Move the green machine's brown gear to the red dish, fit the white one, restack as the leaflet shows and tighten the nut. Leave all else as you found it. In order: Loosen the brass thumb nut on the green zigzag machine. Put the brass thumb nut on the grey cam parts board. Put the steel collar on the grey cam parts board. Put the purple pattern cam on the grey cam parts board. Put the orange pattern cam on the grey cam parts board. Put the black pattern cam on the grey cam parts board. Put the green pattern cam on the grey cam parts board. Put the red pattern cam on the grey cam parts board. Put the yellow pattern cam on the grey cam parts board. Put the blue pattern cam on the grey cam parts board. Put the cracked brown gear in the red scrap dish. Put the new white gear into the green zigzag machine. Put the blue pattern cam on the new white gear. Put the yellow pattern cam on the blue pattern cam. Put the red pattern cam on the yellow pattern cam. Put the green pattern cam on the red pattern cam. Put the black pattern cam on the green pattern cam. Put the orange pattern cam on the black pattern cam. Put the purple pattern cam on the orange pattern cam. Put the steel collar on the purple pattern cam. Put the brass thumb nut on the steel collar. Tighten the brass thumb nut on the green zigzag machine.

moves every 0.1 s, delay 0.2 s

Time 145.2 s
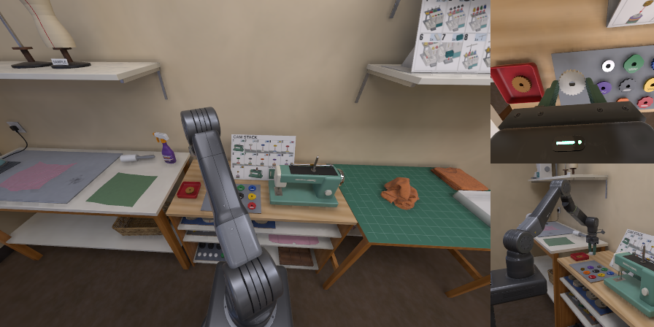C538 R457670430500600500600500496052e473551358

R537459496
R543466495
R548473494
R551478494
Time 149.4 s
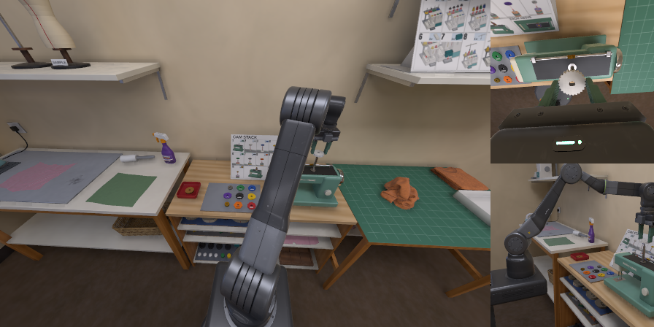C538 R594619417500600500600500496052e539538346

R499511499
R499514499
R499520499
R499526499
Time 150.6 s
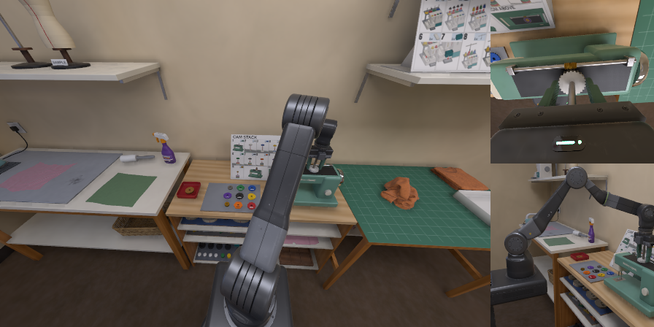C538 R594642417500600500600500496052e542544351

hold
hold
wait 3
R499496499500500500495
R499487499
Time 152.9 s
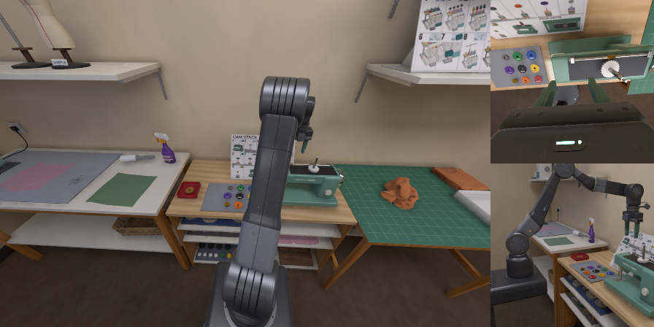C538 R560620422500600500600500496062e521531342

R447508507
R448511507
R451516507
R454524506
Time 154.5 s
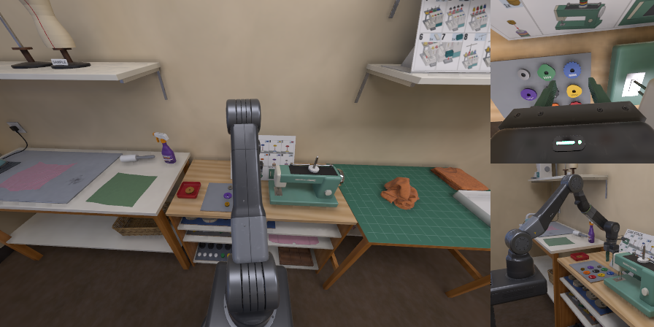C538 R513680429500600499600500495062e501554368

R500508499
hold
R500500499
hold
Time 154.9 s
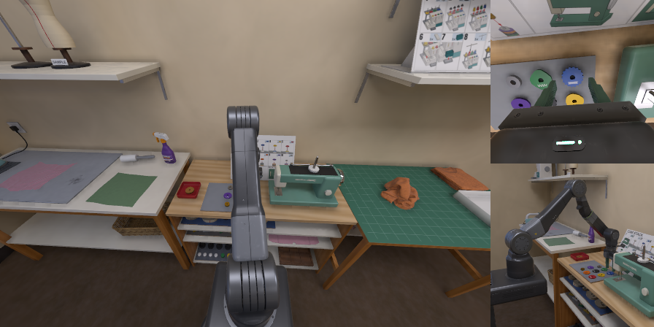C538 R513687429500600500600500495062e501557371

hold
hold
hold
R502500499
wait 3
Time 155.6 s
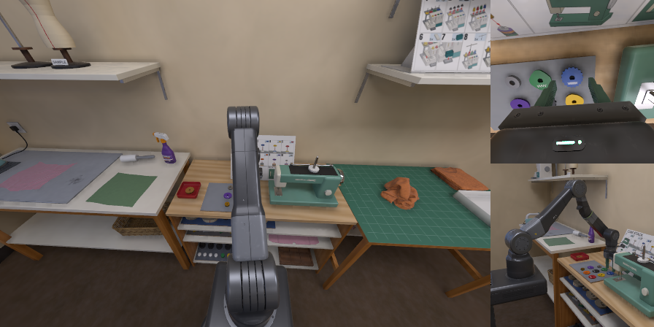C538 R514687429500600500600500495062e501557371

R500504499
R500509500
R500513500
R499512500
R499509500
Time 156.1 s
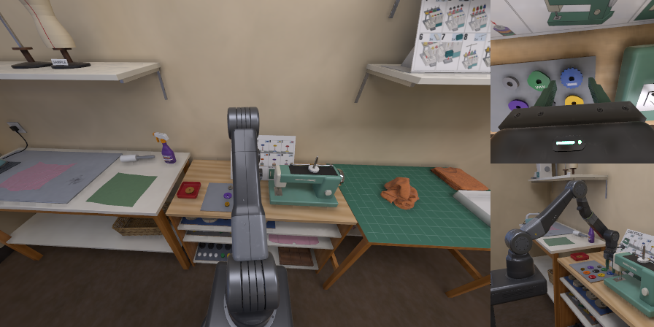C538 R514690429500600500600500495062e501560373

R500506500
hold
hold
R500499499501500500460
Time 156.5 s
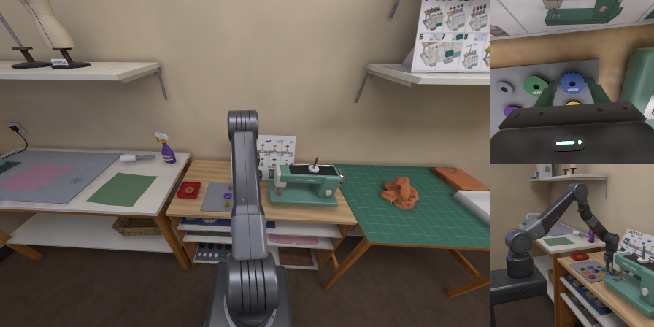C538 R514694429500600500600500495062e501562374

R500500499501500500460
R500499499500500500460
R500499499500500500460
R500499499500500500490
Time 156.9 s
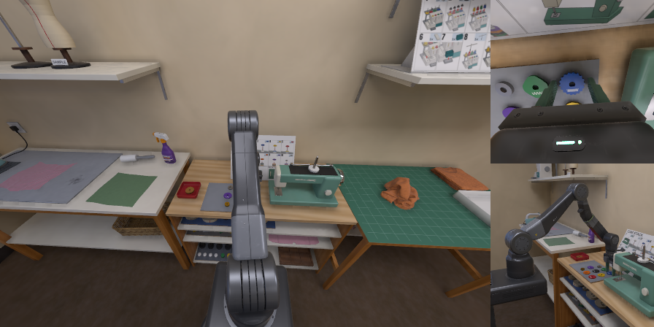C538 R514694429500600500600500495049e501562374

R500499499500500500490
R500499500500500500490
hold
hold
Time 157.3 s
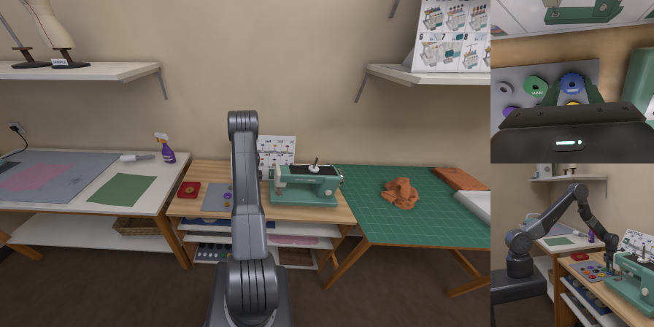C538 R514694429500600500600500495048e501562374

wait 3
R500490499
R500479499
R500465499
R500454499
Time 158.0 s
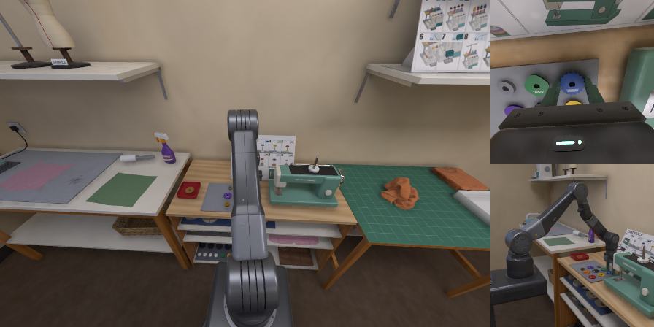C538 R514690429500600500600500495048e501559372

R501447499
R501446498
R500445499
R500445499
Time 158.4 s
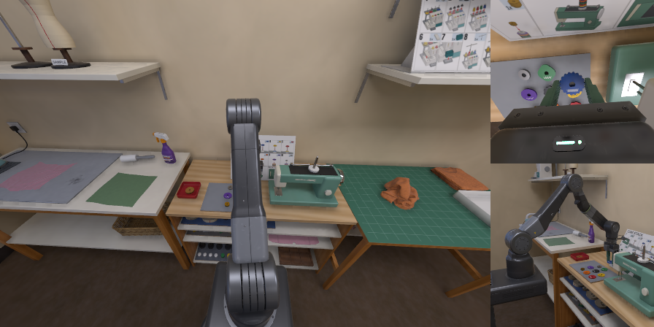C538 R514672429500600500600500495048e502550365

R503445499
R508447498
R517449497
R525453495
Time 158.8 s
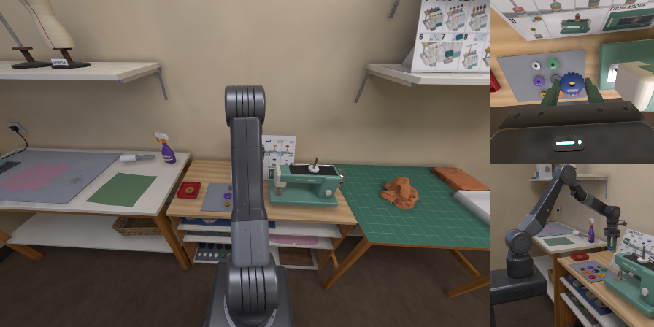C538 R515648429500600500600500495048e503539354

R534459494
R541467493
R547475492
R550482491
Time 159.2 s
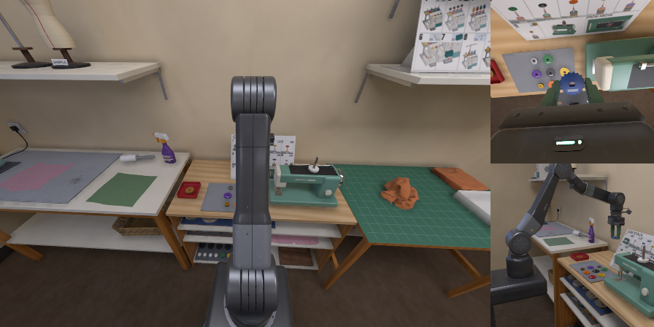C538 R527629427500600500600500495048e508532345

R552487491500500500500
R553489491
R553489491
R552489491
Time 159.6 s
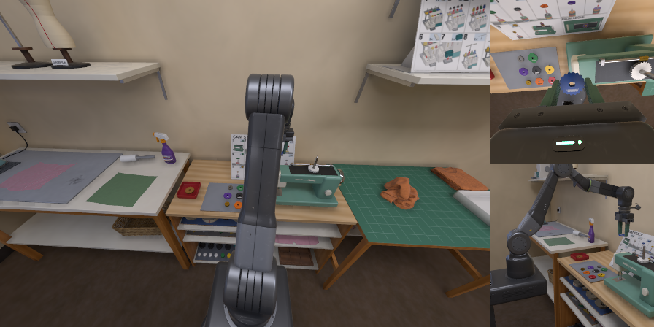C538 R551621424500600500600500495048e519531343

R552490491
R553492491
R552493491
R549495491
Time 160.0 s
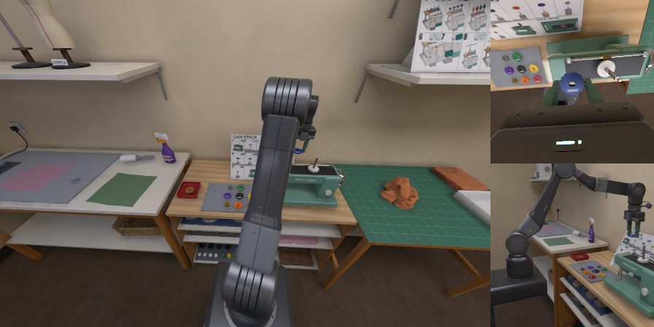C538 R574617420500600500600500495048e529533343

R539497493
R528500494
R515505496
R507509498
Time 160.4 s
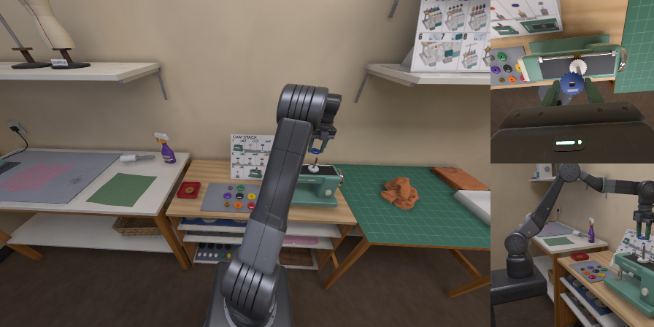C538 R592616418500600500600500495048e537537345

R501507499
hold
hold
hold
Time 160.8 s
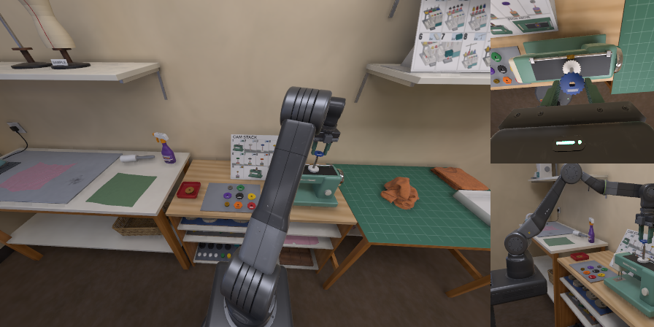C538 R594619417500600500600500495048e539538346

hold
hold
hold
R498499500
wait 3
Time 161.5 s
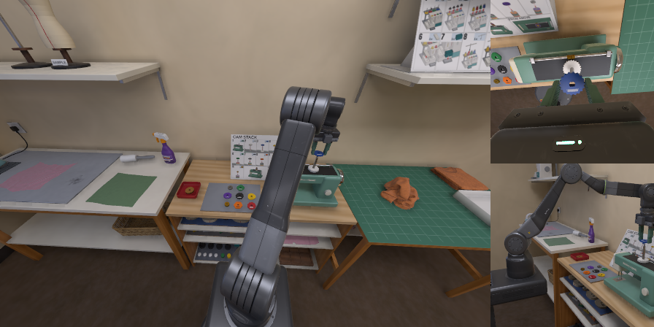C538 R594619417500600500600500495048e539538346

R499505498
R499511498
R499512498500499500500
R498510498
R498511499
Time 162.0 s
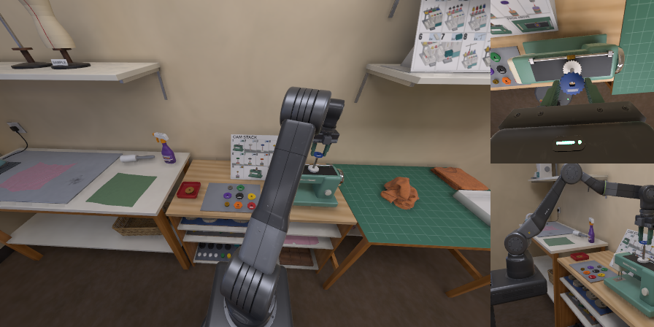C538 R594622417500600500600500495048e539539346

R499513499
R499519499
R499525499
R499527499
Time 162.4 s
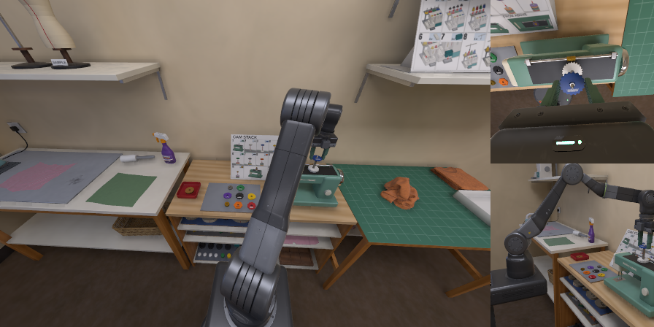C538 R594628417500600500600500496048e540540348

R499524499
R499517499
R499510499
hold
